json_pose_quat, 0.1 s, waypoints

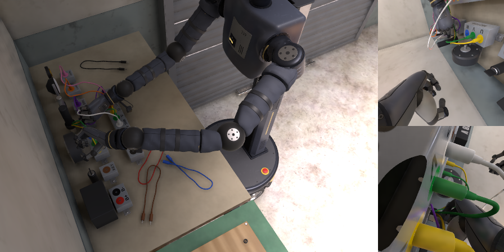R 772 -152 75, 79 -50 -34, 57 82 11, 0, tips 14 40 106, 19 53 108, 7 45 63, -10 43 57, -22 42 51. L 822 129 231, 91 5 -41, -6 100 0, 11, tips 17 -29 106, 17 -65 108, 6 -44 74, -10 -40 66, -21 -39 60. Base. Camera 751 811 1214, -26 -51 -82, -89 46 0
{"right": {"position": [0.772, -0.152, 0.075], "rotation": [0.560, 0.275, 0.772, -0.126], "gripper": 0.000, "thumb": [0.014, 0.040, 0.106], "index": [0.019, 0.053, 0.108], "middle": [0.007, 0.045, 0.063], "ring": [-0.010, 0.043, 0.057], "little": [-0.022, 0.042, 0.051]}, "left": {"position": [0.822, 0.129, 0.231], "rotation": [0.544, -0.026, 0.838, 0.015], "gripper": 0.011, "thumb": [0.017, -0.029, 0.106], "index": [0.017, -0.065, 0.108], "middle": [0.006, -0.044, 0.074], "ring": [-0.010, -0.040, 0.066], "little": [-0.021, -0.039, 0.060]}, "base": [0.000, 0.000, 0.000]}

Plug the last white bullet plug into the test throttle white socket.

{"right": {"position": [0.771, -0.157, 0.055], "rotation": [0.553, 0.275, 0.776, -0.132], "thumb": [0.023, 0.068, 0.081], "index": [0.027, 0.025, 0.081], "ring": [-0.010, 0.043, 0.055], "little": [-0.021, 0.041, 0.051]}, "left": {"position": [0.825, 0.128, 0.230], "rotation": [0.543, -0.026, 0.839, 0.016], "gripper": 0.010, "little": [-0.021, -0.039, 0.059]}, "base": [0.000, 0.000, -0.001]}
